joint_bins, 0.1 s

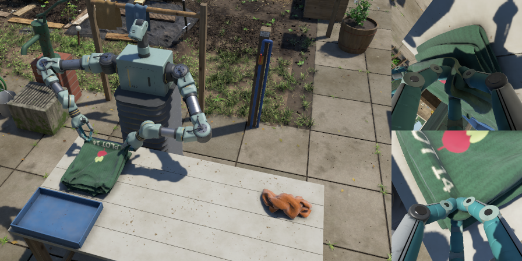R joints 77 79 -103 134 -120 45 -75, 366 -243 91, 28 50 -82, 55 -79 -29, 1, tips 0 -6 146, 5 2 147, -13 7 147. L joints 66 38 -88 124 -124 58 156, 368 -16 86, -1 -65 -76, 5 75 -65, 7, tips 0 9 146, 11 -8 146, -8 -9 148. Torso joints 378. Base. Camera 1624 730 1523, -71 -19 -68, -27 96 1

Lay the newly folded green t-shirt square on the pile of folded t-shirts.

128 129 128 129 128 128 128 84 128 128 128 128 128 128 128 128 128 127 128 128 130 124 129 132 76 128 128 128 128 128 128 128 128 128 128 128 128 128
